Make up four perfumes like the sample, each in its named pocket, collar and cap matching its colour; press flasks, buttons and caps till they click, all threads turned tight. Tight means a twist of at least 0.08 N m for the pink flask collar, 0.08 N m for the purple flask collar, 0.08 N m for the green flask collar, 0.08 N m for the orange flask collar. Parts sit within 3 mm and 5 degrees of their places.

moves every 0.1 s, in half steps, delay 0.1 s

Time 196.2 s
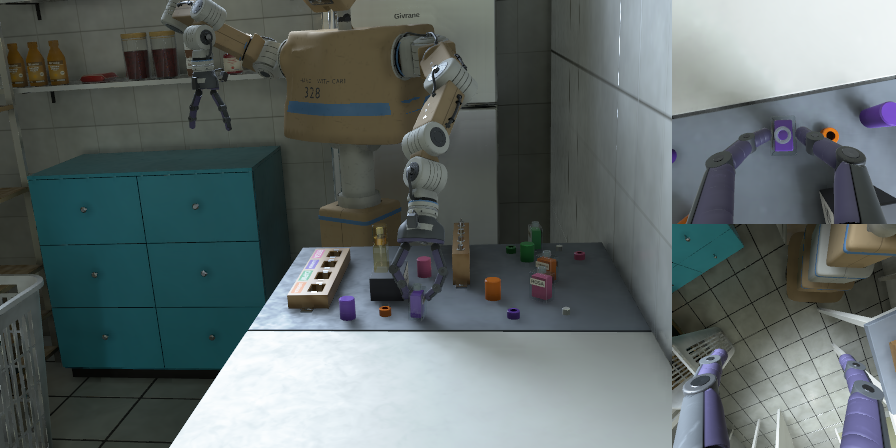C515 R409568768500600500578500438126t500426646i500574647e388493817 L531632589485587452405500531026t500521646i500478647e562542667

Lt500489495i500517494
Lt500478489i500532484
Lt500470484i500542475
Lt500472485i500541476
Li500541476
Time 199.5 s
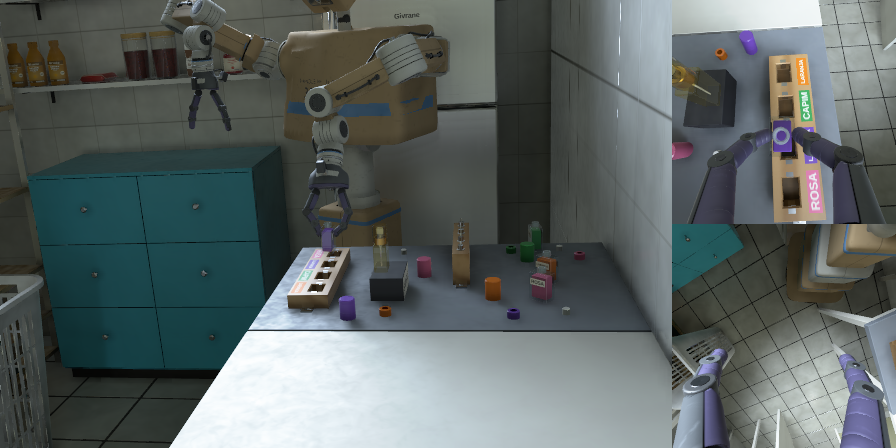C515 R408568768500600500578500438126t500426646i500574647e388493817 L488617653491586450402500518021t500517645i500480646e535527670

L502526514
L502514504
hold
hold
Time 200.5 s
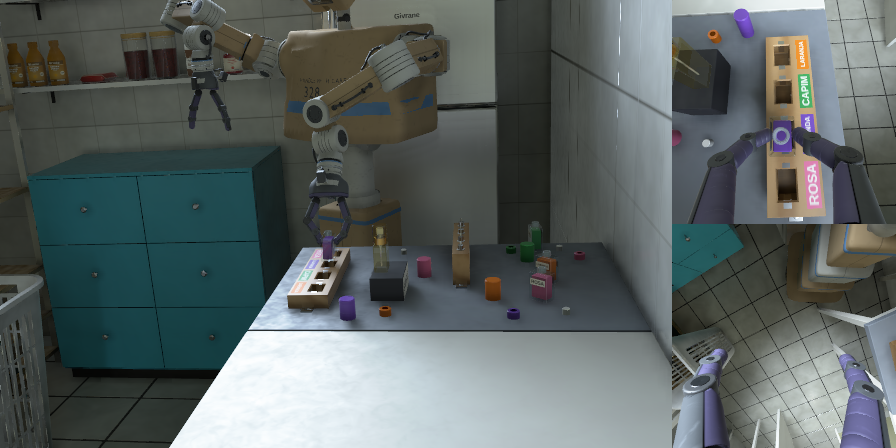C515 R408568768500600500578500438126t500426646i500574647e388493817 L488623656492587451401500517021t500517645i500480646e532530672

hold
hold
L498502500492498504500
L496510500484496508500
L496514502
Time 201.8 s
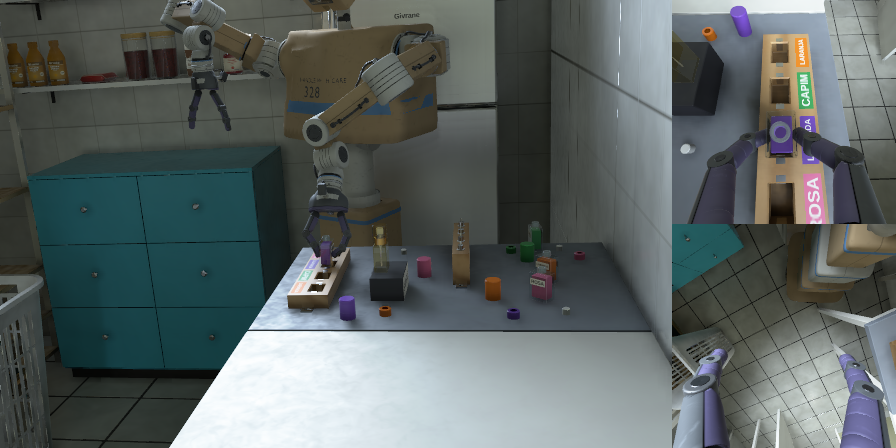C515 R408568768500600500578499438126t500426646i500574647e388493817 L486630656489582443401498515021t500517645i500480645e528538674

hold
L508508502
L508498502
L506492502
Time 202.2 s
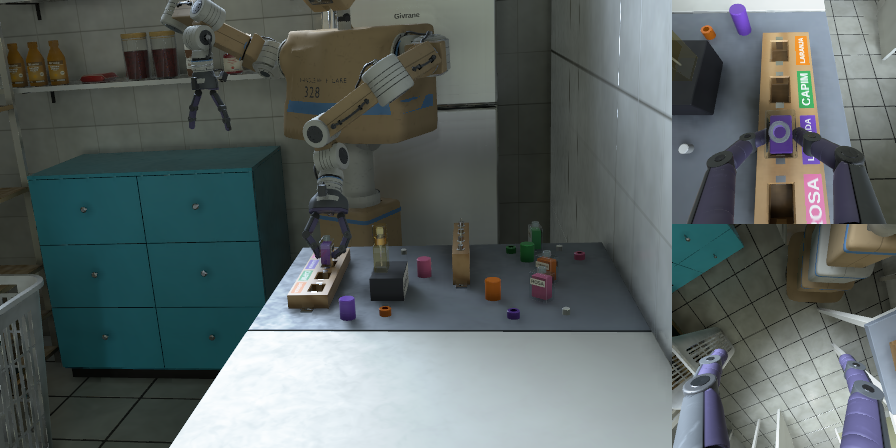C515 R408568768500600500578500438126t500426646i500574647e388493817 L486631656489582444401498515021t500517645i500480645e528538674

L506490502
L504490502
hold
hold
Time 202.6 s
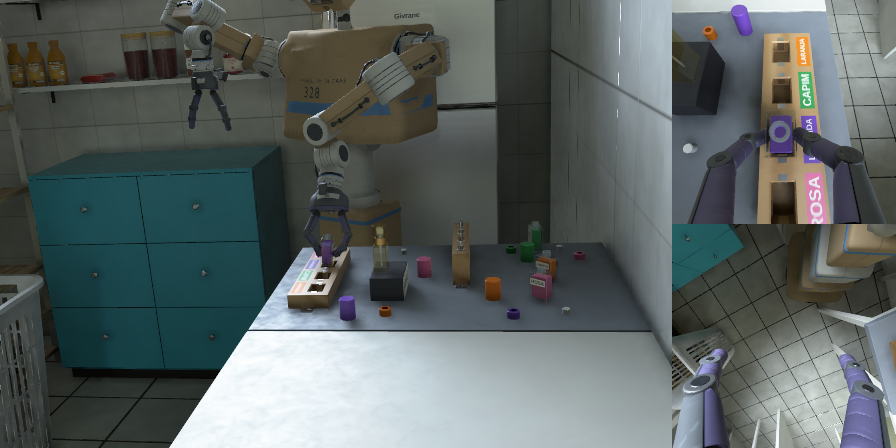C515 R408568768500600500578500438126t500426646i500574647e388493817 L487630656490582444401498515021t500517645i500480645e529537673

L502496502
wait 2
L502484502
L502470502
L502464502
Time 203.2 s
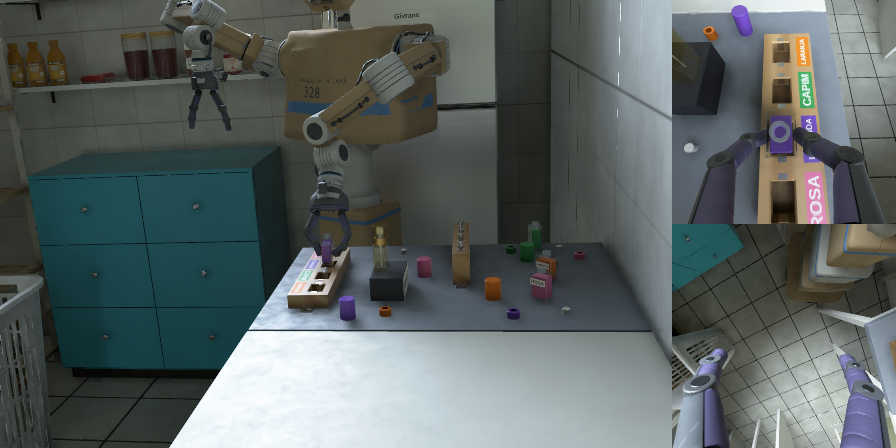C515 R408568768500600500578500438126t500426646i500574647e388493817 L487629656490582444401498515021t500517645i500480645e529536673

L502468500
L502478500
hold
hold
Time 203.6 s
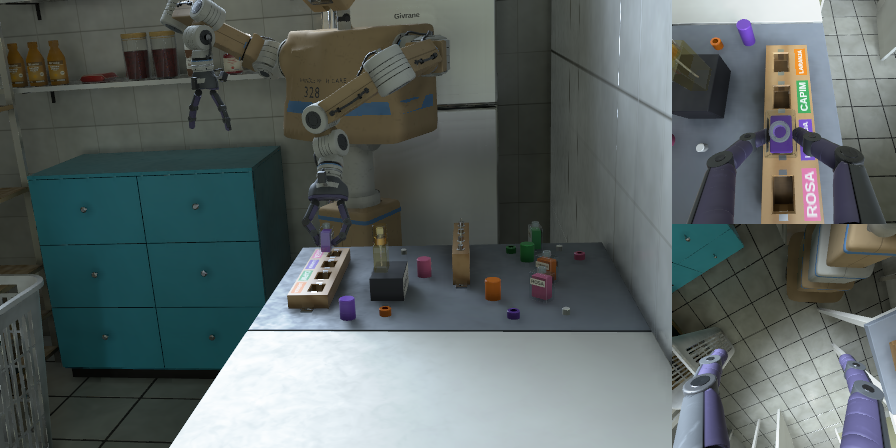C515 R408568768500600500578500438126t500426646i500574647e388493817 L487623656490582444401498515021t500517645i500480645e530532673

hold
L504510504498500494500
L504520506496498490500
L504522506
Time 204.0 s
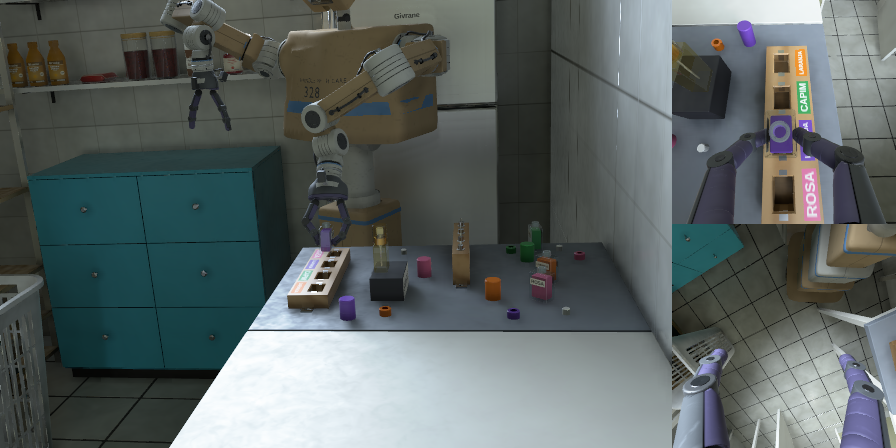C515 R408568768500600500578500438126t500426646i500574647e388493817 L487623656491582444401499515021t500517645i500480645e529533673

L502520504498500498500
L504518502
L502516500
L502514502
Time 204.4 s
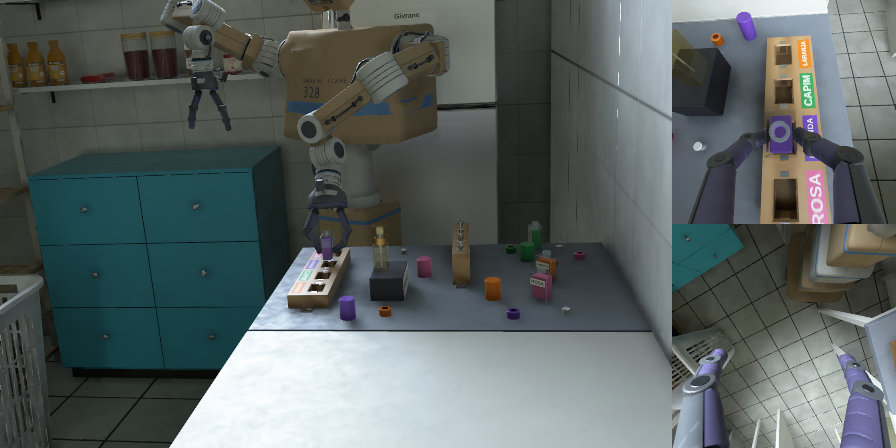C515 R408568768500600500578500438126t500426646i500574647e388493817 L487629656494582443401503515021t500517645i500480645e526537675

L502512502
L502512502
L502512502
L502510502
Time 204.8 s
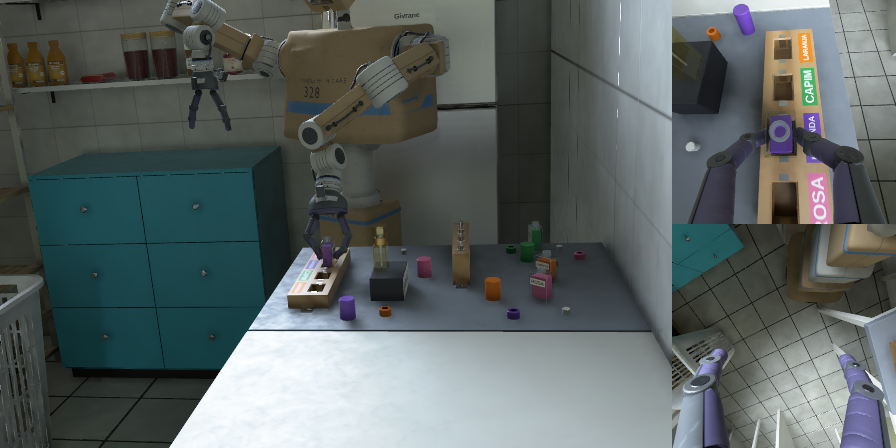C515 R408568768500600500578500438126t500426646i500574647e388493817 L487632656494582443401503515021t500517645i500480645e525539675

L502506500t500479491i500532485
Lt500493498i500512497
Lt500501500i500499500
Lt500503500i500498500
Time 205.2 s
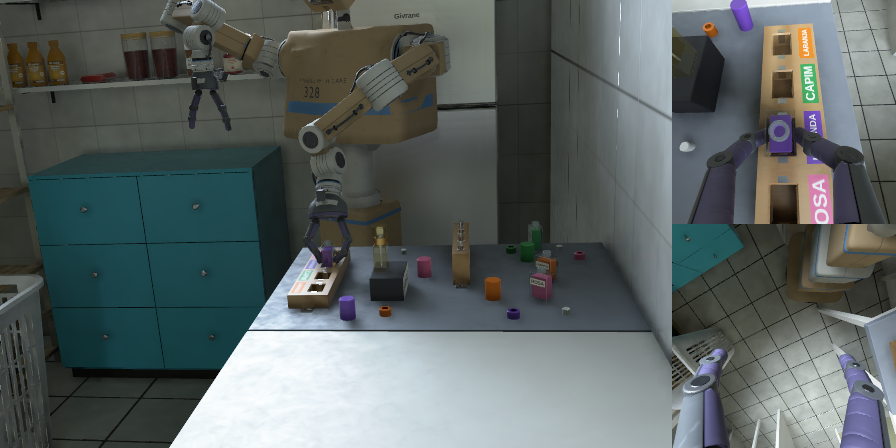C515 R408568768500600500578500438126t500426646i500574647e388493817 L487634656494582443401503515022t500518645i500479646e525540676

Lt500504500i500497499
hold
Lt500503500
Lt500503500i500501500
